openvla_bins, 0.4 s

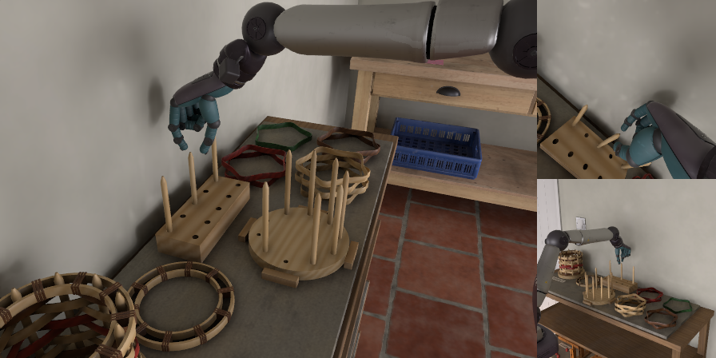R -131 -63 765, -7 85 53, -97 -18 15, 7, tips 20 28 125, 21 65 125, 6 35 74, -9 33 67, -20 34 60. Base. Camera 525, 1 -86 -52

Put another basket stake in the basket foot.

128 143 137 128 128 128 18 128 128 128 128 128 128 128 128 128 128 128 128 128 128 128 128 128 128
